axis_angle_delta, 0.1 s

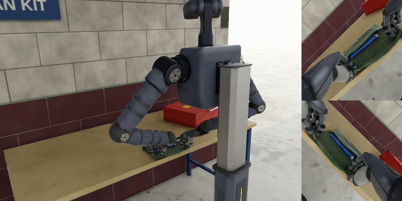R 281 -94 19, 22 5 -97, 95 20 23, 13, tips 15 34 124, 21 61 125, 4 64 125, -13 61 122, -28 63 109. L 295 102 25, 23 -5 -97, -94 23 -23, 0, tips 17 -45 123, 24 -56 126, 4 -54 124, -12 -50 122, -28 -51 109. Base. Camera -714 912 697, 77 -58 -25, -61 -79 -4

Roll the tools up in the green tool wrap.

right position: 0.0 0.0 0.0; rotation: 0.09 -0.98 -0.19 0.1; gripper: 1.5; thumb: 0.0 -0.3 0.0; index: 0.0 0.2 0.0; middle: 0.0 -0.2 0.0; ring: 0.0 0.2 0.0; little: 0.0 0.2 0.0
left position: 0.0 0.0 0.0; gripper: 0.0; thumb: 0.2 -2.4 -1.2; index: -0.4 1.7 -0.7; middle: 0.1 0.6 -0.3; ring: 0.0 -0.1 0.0
